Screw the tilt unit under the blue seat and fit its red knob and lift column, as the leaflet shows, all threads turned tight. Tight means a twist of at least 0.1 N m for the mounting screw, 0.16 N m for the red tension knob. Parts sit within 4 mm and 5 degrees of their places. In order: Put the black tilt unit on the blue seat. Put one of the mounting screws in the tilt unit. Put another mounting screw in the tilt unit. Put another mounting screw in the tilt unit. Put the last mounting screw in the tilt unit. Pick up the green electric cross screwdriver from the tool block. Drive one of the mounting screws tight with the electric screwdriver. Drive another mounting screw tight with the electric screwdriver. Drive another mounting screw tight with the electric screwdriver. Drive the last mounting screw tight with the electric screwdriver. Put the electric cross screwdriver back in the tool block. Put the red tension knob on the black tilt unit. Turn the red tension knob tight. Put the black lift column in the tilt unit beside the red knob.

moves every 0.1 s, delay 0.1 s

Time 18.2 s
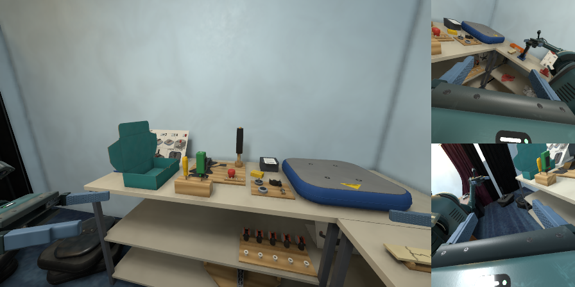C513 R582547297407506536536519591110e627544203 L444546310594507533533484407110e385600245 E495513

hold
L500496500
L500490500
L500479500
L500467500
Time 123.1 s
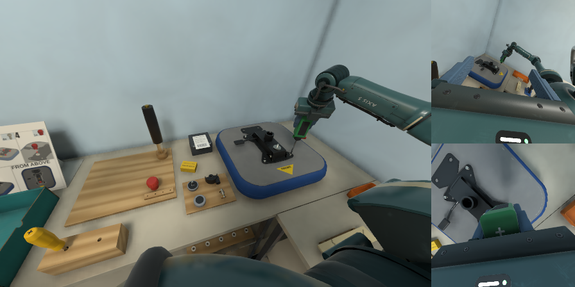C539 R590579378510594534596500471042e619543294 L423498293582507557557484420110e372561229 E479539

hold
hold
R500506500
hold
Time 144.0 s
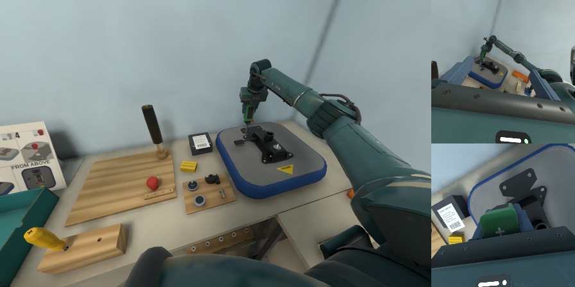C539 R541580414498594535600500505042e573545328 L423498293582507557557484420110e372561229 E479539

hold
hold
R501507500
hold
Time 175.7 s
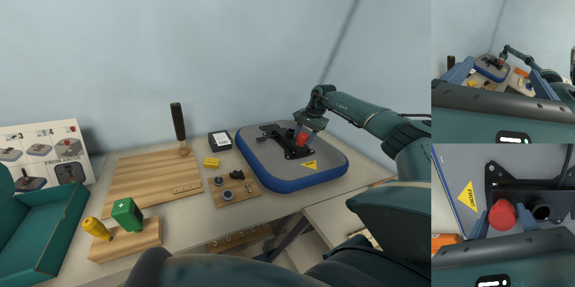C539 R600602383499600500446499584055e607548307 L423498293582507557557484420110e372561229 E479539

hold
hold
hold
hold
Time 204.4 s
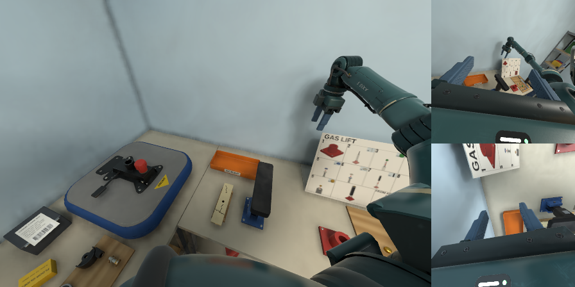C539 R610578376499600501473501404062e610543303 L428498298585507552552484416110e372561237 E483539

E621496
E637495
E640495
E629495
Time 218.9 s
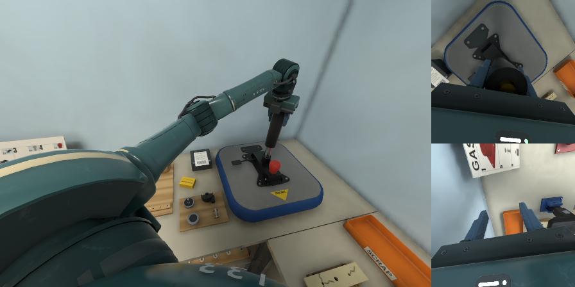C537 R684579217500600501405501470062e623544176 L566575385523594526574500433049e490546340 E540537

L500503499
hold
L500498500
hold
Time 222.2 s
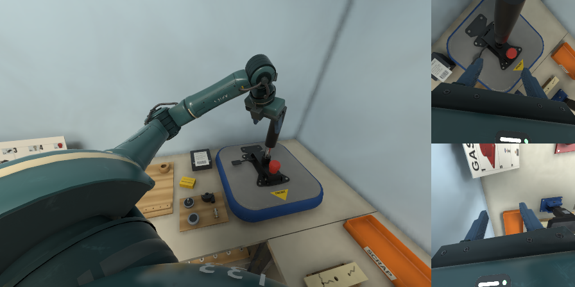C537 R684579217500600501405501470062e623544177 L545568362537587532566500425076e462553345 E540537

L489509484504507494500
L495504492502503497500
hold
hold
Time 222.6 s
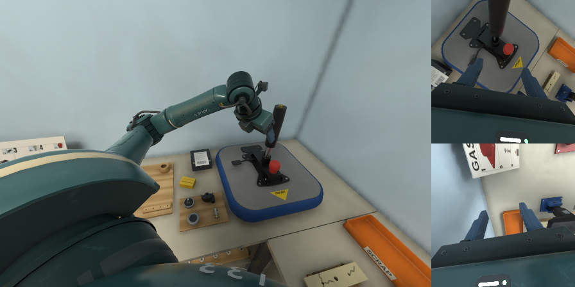C537 R684579217500600501405501470062e623544177 L541570356547582534559500420076e448558344 E540537

hold
hold
hold
hold
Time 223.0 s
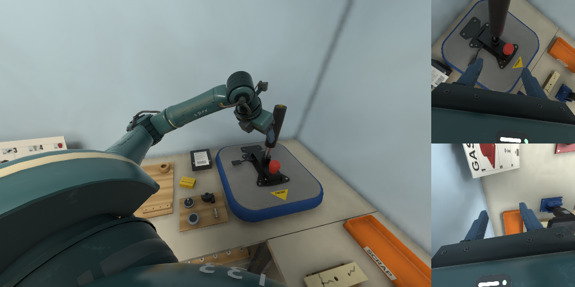C537 R684579217500600501405501470062e623544177 L541571356547582534559500420076e448558344 E540537

hold
hold
hold
hold
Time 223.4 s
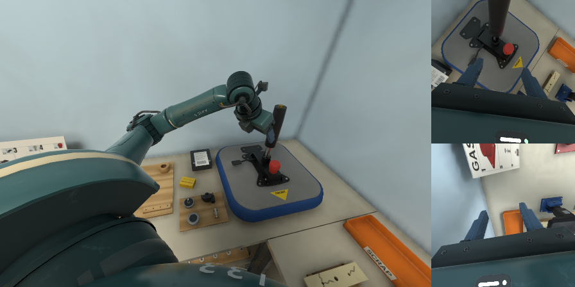C537 R684579217500600501405501470062e623544177 L541571356546582534559500420076e448558344 E540537

done
